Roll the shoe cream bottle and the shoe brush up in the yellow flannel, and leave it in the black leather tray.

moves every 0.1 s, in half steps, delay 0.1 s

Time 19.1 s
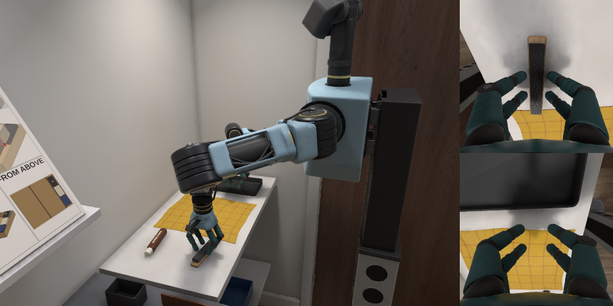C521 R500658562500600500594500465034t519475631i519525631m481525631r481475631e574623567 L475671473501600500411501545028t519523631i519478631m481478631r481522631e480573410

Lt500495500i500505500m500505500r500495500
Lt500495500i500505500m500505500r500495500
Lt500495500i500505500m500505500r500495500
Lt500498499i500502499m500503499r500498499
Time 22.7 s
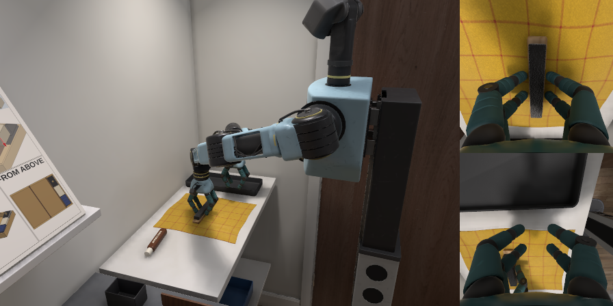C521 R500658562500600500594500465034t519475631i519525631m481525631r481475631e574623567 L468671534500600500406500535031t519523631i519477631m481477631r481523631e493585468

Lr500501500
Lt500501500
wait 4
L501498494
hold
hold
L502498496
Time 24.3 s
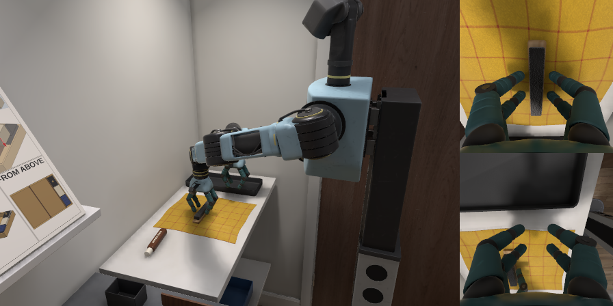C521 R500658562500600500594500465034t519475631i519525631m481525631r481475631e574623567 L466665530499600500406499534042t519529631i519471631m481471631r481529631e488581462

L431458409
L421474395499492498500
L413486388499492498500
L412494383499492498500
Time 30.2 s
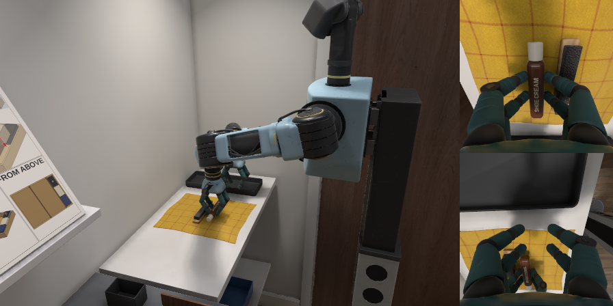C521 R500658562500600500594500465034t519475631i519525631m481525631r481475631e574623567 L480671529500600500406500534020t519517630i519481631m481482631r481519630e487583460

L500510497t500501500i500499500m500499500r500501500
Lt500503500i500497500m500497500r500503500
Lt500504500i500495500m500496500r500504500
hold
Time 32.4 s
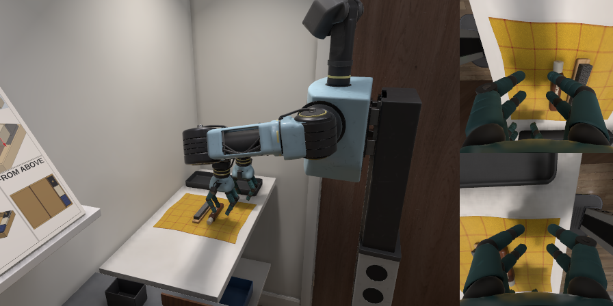C521 R510666546500600500594500465034t519475631i519525631m481525631r481475631e581623570 L492661510499600501406499534033t519524631i519475631m481475631r481525631e479573443

R527532457 L556540415
R522530466 L543552435
R516526475500500500500 L527552460
R511522484 L516546478
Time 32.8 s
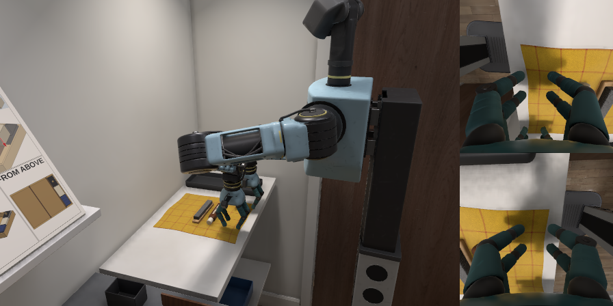C521 R513670541500600500594500465034t519475631i519525631m481525631r481475631e584624568 L498668500500600500406500534033t519524631i519475631m481475631r481525631e478576436

R506518491 L508538491
R504516495 L505528496
L503518498
hold
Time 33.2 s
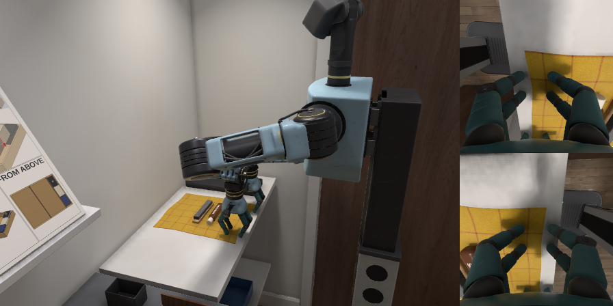C521 R514673540500600500594500465034t519475631i519525631m481525631r481475631e585624567 L499673499500600500406500534033t519524631i519475631m481475631r481525631e479579436

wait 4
R502502499 L502500499
L502502499
L502504499
hold
Lt500501501
Lr500500501
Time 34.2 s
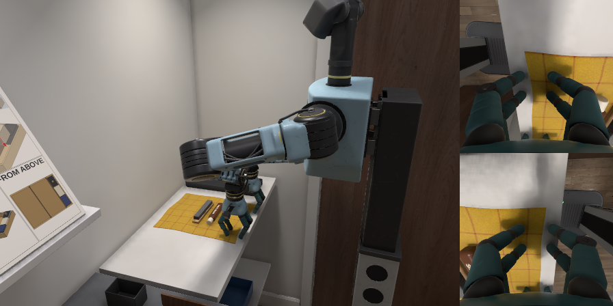C521 R514673539500600500594500465034t519475631i519525631m481525631r481475631e585624567 L499673499500600500406499534033t519524631i519475631m481475631r481525631e479580437

hold
R502502499
hold
Lr500501500
Lt500502500
Rt500504501i500495500m500495500r500505500 Lt500495500i500505500m500505500r500495500
hold
Rt500505500i500494500m500494500r500505500 L502502499i500505500m500505500
Rt500506500i500494500m500494500r500505500 Lt500495500i500505500m500505500r500495500
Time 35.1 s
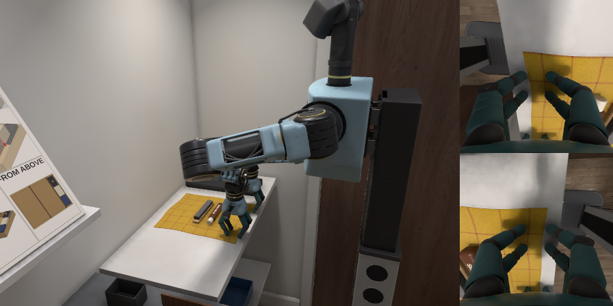C521 R514673540500600500594500465026t519478631i519521631m481520631r481478631e585624567 L499673499500600500406499534025t519521631i519479631m481480631r481521631e479580437

Rt500506500i500494500m500494500r500505500 L503500498t500495500i500505500m500505500r500495500
Rt500505500i500494500m500494500r500505500 Lt500495500i500505500m500505500r500495500
R502500499t500506500i500494500m500494500r500505500 Lt500495500i500505500m500505500r500495500
Rt500506500i500494500m500494500r500505500 Lt500495500i500505500m500505500r500495500
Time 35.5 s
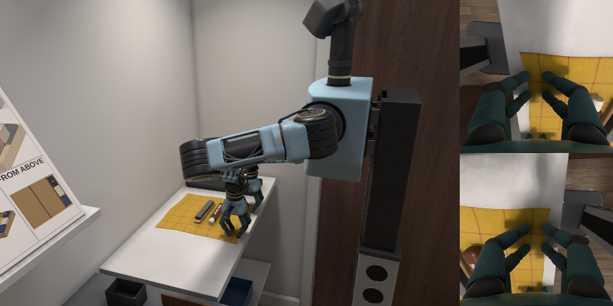C521 R514673539500600500594500465012t519485631i519513631m481513631r481484631e585624567 L499673499500600500406500534013t519514631i519485631m481486631r481516631e479580436

Rt500505500i500494500m500494500r500505500 Lt500495500i500505500m500505500r500495500
R503502500t500506500i500494500m500494500r500505500 Lt500495500i500505500m500505500r500495500
Rt500506500i500494500m500494500r500505500 Lt500495500i500505500m500505500r500495500
Rt500506500i500494500m500494500r500505500 L502502499t500495500i500505500m500505500r500495500
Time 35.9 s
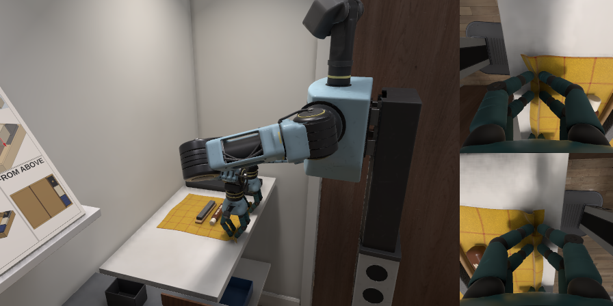C521 R514673540500600500594500465000t519491631i519507631m481507631r481489631e585624567 L499673499500600500406500534003t519509631i519490631m481491631r481511631e479580436

Rt500506500i500494500m500494500r500505500 Lt500495500i500505500m500505500r500495500
R503502498t500504499i500493499m500494499r500506499 Lt500495500i500505500m500505500r500495500
R503502498t500501499r500507499 L502502499t500499500i500506500m500506500r500494500
Rt500504498i500495498m500496498r500504498 L502502499i500505499m500507499r500493499
R502502499t500512495i500484492m500484492r500515493 L502502499t500496498i500505498m500504498r500496498
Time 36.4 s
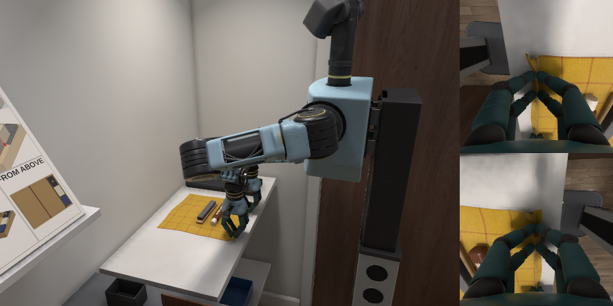C521 R514673539500600500594500465000t518491632i519506633m481506633r481489633e585624567 L499673499500600500406500534000t519508632i519492633m481493633r481509633e479579436

Rt500519490i500474483m500473483r500526485 L502502499t500487495i500516492m500516492r500484492
Rt500524486i500467476m500466476r500534478 Lt500480490i500527484m500527483r500473484
Rt500522487 L502500499t500475486i500533477m500533477r500466478
hold
Ri500468477
Lr500467478
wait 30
R520498493501500502500 L520498493
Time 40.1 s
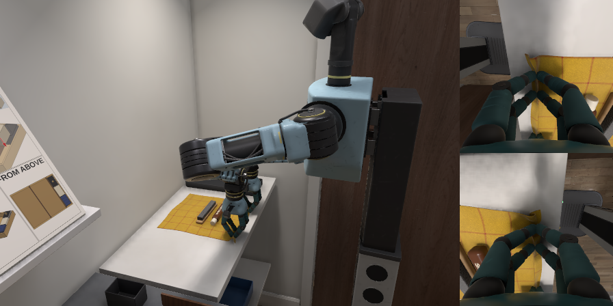C521 R514673539500600500594500465000t518495631i519504632m481505632r481490632e585624567 L499673499500600500406500534000t518507632i519493632m481494632r481508632e479579436

R539496486 L539496486500500503500
R554494479501500504500 L554494479501500504500
R560492477 L560492477
R560492477501500504500 L560492477502500503500
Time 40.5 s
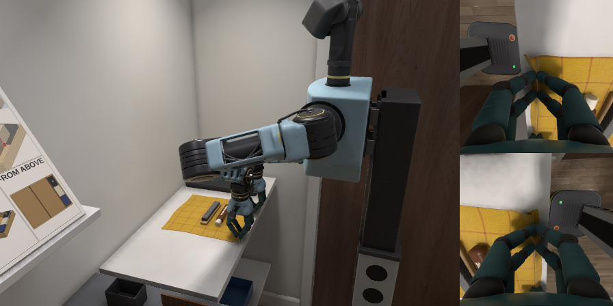C521 R521672537498600500594502465000t518495631i519504632m481505632r481490632e591624569 L506672497498600500406498534000t518507632i519493632m481494632r481508632e479580436

R559492478 L560492477502500503500
R556492478502500503500 L556492478502502503500
R553488480 L553488480501502504500
R539478486502500503500e531496502 L539478486502500506500e499494508
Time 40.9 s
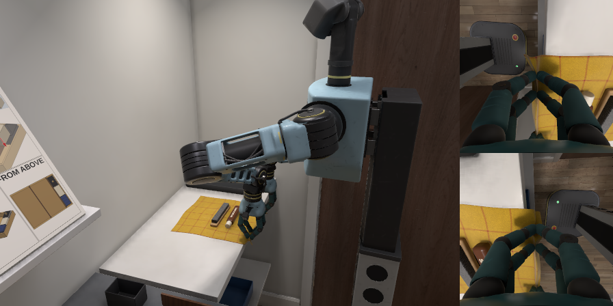C521 R530671534496600502594504465000t518495631i519504632m481505632r481490632e598623570 L515671493496600502406496535000t518507632i519493632m481494632r481508632e479581436

R520464493502500506500 L520464493502500506500
R490452503503500508500 L490450503503500508500
R462444513504500509500 L462442513502500509500
R434446522 L435446524
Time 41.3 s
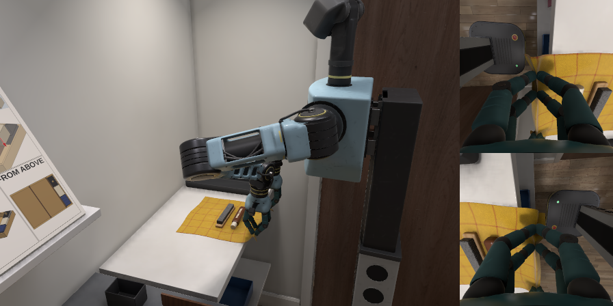C521 R530664534492600503593509465000t518495631i519504632m481505632r481490632e599623571 L515664493492600503407491535000t518507632i519493632m481494632r481508632e478577436

R416454531 L416454531501500504500
R402468536e417504493 L402470536
R396482538e417500490 L396484538
R399500536e422498489 L399500536
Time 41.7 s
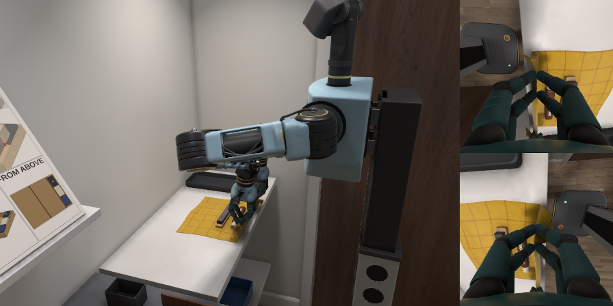C521 R513658540491600504593510465000t518495631i519504632m481505632r481490632e586623570 L498658500491600503407490535000t518507632i519493632m481494632r481508632e477572434

R408514534500500500500 L407514533502500499500
R420526530499500498500 L419526529500500497500
R432534526498500497500 L431534525499500496500
R440538523498500497500 L438538524498500494500
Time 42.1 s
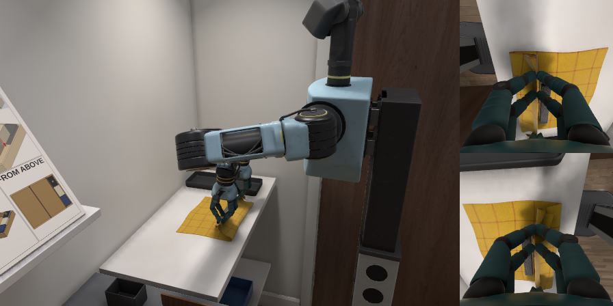C521 R499663545493600503594507465000t518495631i519504632m481505632r481490632e575622568 L485663505493600503406493535000t518507632i519493632m481494632r481508632e478573435

R446538521498500497500t500521488m500467477r500533479 L446538521t500477486i500532478m500532478r500468478e506520525
R456526515t500512492i500479485m500477485r500523486 L456526515t500485491i500522486m500522486r500478486e505514524
R468512511499500498500t500496498i500501495m500499495r500504495 L470512510500500500500t500502497i500501496m500501496r500498496e503504518
R485502506t500484500i500517499m500516498r500489499 L484500505500500500500t500514499i500486499m500485499r500513499
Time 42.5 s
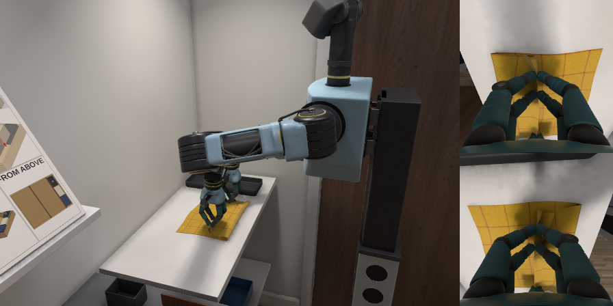C521 R493666547495600501594505466000t518494630i519505631m481506631r481490631e569621567 L478667507495600502406495535000t519508631i519493631m481493631r481509631e478576438

Rt500483501i500518500m500519499r500486500 Lt500516500i500483500m500482500r500516500
R498500501501500502500m500518501r500486502 Lt500515501i500483501m500483501
Ri500508501m500513501r500493501 Lt500506500i500492500m500492500r500507500
Rm500509501 Lt500501500i500498500
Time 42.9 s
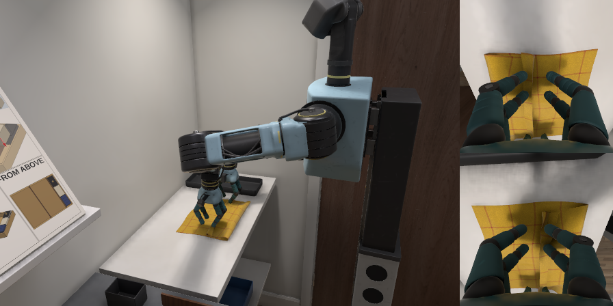C521 R492666548495600501594505466028t518477631i519522631m481522630r481477631e568620567 L477666507495600502406495535032t519524631i519476631m481477631r481523631e478575439

hold
Rm500505501
hold
Rm500503501 L503500500
Rm500502501
L503500500
Rm500501501
hold
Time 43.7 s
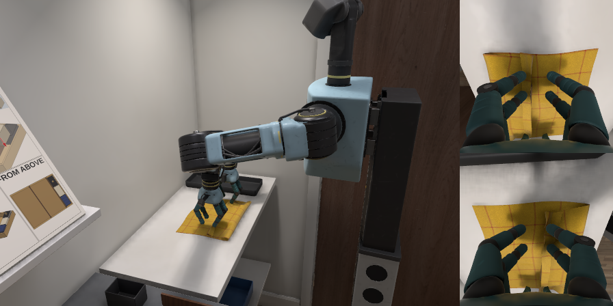C521 R492666548495600501594505466030t518477631i519523631m481525631r481477631e568620567 L477667508495600502406495535030t519523631i519477631m481477631r481523631e479576439

Rm500501501
Rm500501501
R486496505t500498500i500502500m500503501r500498500 L485494506t500502500i500498500m500498501r500502500
R455486517500500497500 L456486518499500498500m500497501
R422484529499500496500 L424482529499500496500
R396486538498500494500 L399486539498500494500m500499500
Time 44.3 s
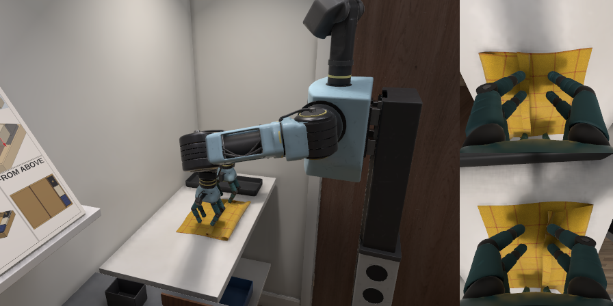C521 R486665550497600501594504466033t518475631i519524631m481527632r481475631e562618566 L472665510496600501406496535034t519525631i519475631m481475632r481525631e479576441

R390498540m500499500 L393500541498500494500
R398516537499500496500m500498499 L402520536499500496500
R422530529 L426534528499500498500
R449538519 L453540518500500500500
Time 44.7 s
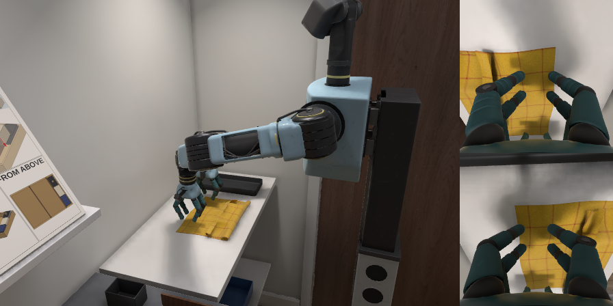C521 R469667556501600500594499466034t518475631i519525631m481526631r481475631e546608561 L455667516501600500406501535034t519525631i519475631m481475631r481525631e483581452

R473536510 L476538508
R489532506 L491532502
R497522502 L497524500
hold
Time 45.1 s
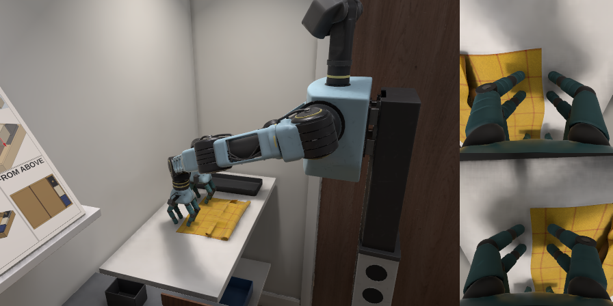C521 R465673557500600500594500465034t518475631i519525631m481525631r481475631e541605558 L452673517500600500406501535034t519525631i519475631m481475631r481525631e487585457

hold
R503502498
hold
hold
Rt500505500i500495500m500496500r500506500 Lt500495500i500505500m500505500r500495500
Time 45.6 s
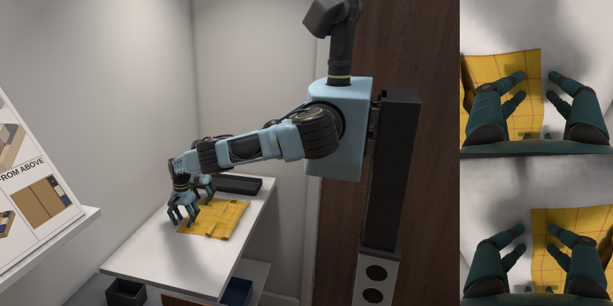C521 R465673557500600500594500466034t518475631i519525631m481525631r481475631e541605558 L452673517500600500406500535034t519525631i519475631m481475631r481525631e487586458

R502500499
Rt500505500i500495500m500496500 Lt500495500i500505500m500505500
Rt500505500i500495500m500496500r500506499 Lt500495500i500505500m500505500r500495500
Rt500505500i500495500m500496500r500506500 Lt500495500i500505500m500505500r500495500
